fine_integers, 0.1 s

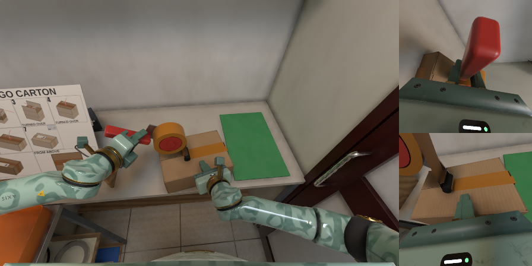R 425 -12 119, 82 32 -47, 36 -93 0, 0. L 448 185 257, 87 -31 -39, 15 -58 80, 22. Base. Head 0 50. Camera 103 0 688, 64 0 -77, 0 -100 0
42530,-1159,11887,-25013,-4694,-14963,0,44830,18542,25672,20227,7428,10936,2228,0,0,0,-11,8790

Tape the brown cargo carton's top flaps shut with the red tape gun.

42510,-1234,11174,-25201,-4718,-14727,0,44151,21865,24817,19949,7491,10863,0,-9,-5,-1,-19,8790
